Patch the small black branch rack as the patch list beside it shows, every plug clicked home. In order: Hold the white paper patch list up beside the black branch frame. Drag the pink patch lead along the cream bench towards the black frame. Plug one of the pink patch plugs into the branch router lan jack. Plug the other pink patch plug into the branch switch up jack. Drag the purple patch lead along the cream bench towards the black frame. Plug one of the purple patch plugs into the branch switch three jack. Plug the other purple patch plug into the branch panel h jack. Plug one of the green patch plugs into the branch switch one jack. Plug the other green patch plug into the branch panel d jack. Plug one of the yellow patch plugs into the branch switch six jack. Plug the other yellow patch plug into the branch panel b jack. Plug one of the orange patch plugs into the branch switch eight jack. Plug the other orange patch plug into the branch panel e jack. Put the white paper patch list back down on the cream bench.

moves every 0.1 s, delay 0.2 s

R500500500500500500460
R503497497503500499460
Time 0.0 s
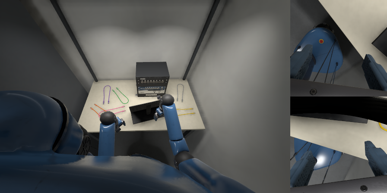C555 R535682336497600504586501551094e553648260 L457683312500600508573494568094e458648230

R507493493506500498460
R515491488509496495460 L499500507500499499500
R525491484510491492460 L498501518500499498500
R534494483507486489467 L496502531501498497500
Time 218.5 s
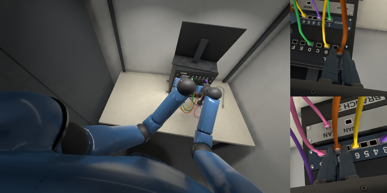C555 R608650381512565575402497519011e575643268 L563620369523563574404501529011e501637292

hold
hold
hold
R501497500509500498500
R501497499518500496500
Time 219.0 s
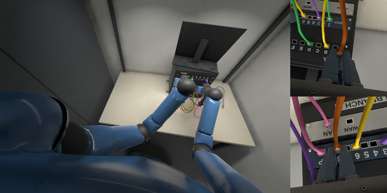C555 R608650381512564576401499516011e575644267 L563621369523563574404501529011e501637292

R500496499521500496500
R500495499521500496500
R500495499521500496500
R500496500521500497500
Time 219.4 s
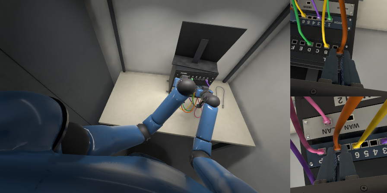C555 R608650381514542589401500516011e571649256 L563621369523563574404501529011e501637291

R500497500519500497500
R500498500516500497500
R501499502
R502500503501501500500
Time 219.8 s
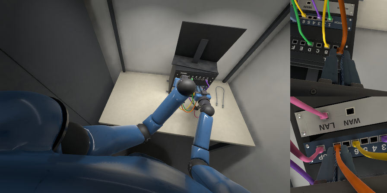C555 R608649381516511598401500516011e569651250 L563621369523563574404501529011e501637292

R501500504
R501500505
hold
hold
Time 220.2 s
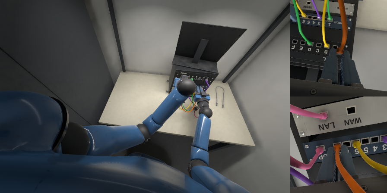C555 R608649383516510598401500516011e569651251 L563620369523563574404501529011e501637292

hold
R500500500
R500500496
R499500495
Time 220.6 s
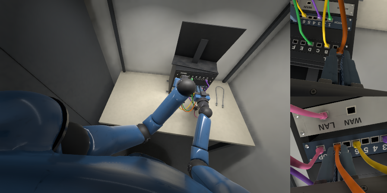C555 R608649382516510598401500516011e569651251 L563620369523563574404501529011e501637292

R499500496
hold
hold
R499500499500500500510
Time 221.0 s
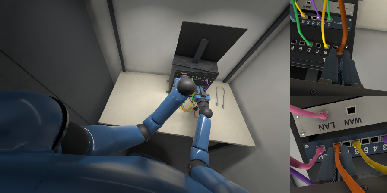C555 R608649381516510598401500516011e568651249 L563621368523563574404501529011e501637291

R500499500499500500507
R500499497
R499498493498500500500
R496497485493500501500
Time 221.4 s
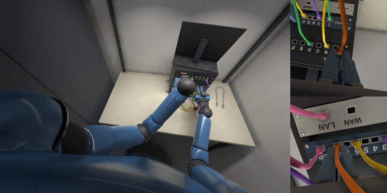C555 R608649381516511598401500516020e569651250 L563621369523563574404501529011e501637292

R494495479488500502500
R492494473484500503500
R491491468481500503500
R490485466482500503500
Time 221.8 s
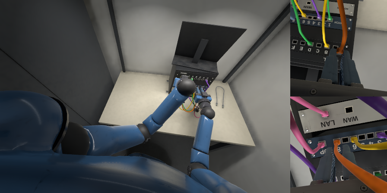C555 R606647374516524596401500516018e567652245 L563621369523563574404501529011e501637292

R490479468484500503508
R494472473486500502500 L501500500
R499465479489500502500 L504500500
R507461484493500501500 L509500500501499500500
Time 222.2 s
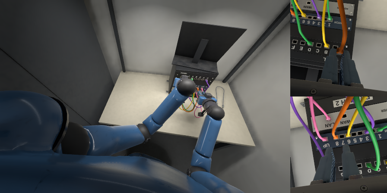C555 R602640360514548586401500516018e568652247 L563621369523563574404501529011e501637292

R516460487496499500500 L514500501502497500500
R524463487 L521499501502496500500
R529470486498499501500 L527499501502494500500
R532487484 L533499502503492500500
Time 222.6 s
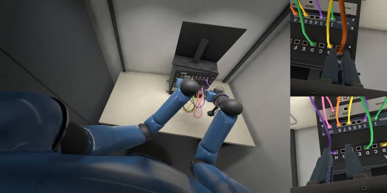C555 R608621351514556581401500516026e576648257 L570621369520561576403500526011e505635291

R534505484498500500500 L536500503504491500500
R532520484497500500500 L535501502505491500500
R528525485497499500500 L532501502505491501500
R522519488498500500500 L525502501504492500500
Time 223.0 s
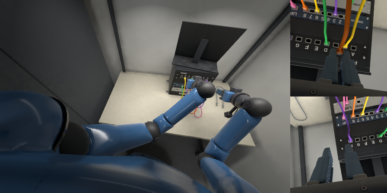C555 R623622344513560579401500516026e582646256 L585621370509557582401499512011e516626291

R516509491498501500500 L517503500503494500500
R508503495 L508502500
R502499499500500500500
R499499500 L499499500
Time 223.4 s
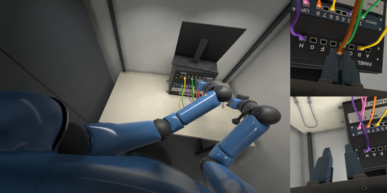C555 R630627340512562578401500516026e583647253 L593622371501553585400498503011e523619291

hold
hold
hold
L500500500500499500500
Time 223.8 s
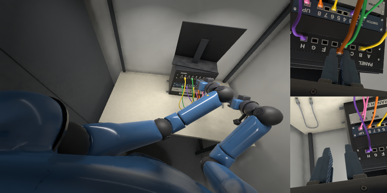C555 R630627340512562578401500515026e584647253 L593622371501553585400498503011e524619291

L501500500
hold
hold
hold
